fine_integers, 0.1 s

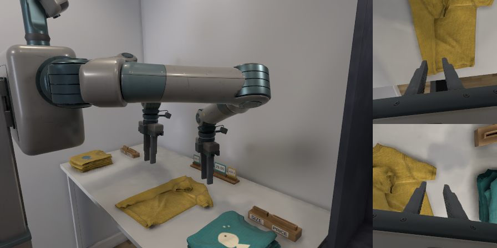R 551 -225 140, 0 0 -100, -35 -94 0, 42. L 423 1 197, -8 0 -100, 0 -100 0, 36. Base. Camera -114 -859 582, 64 73 -22, 75 -66 -2
55144,-22499,13956,30881,-5630,-18,4232,42321,68,19663,-31341,-36,1311,3618,0,0,0

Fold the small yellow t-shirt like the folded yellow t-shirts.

55904,-21974,12339,30841,-5901,-37,4232,39144,-5252,15987,-31385,-34,1030,3618,-3,14,0
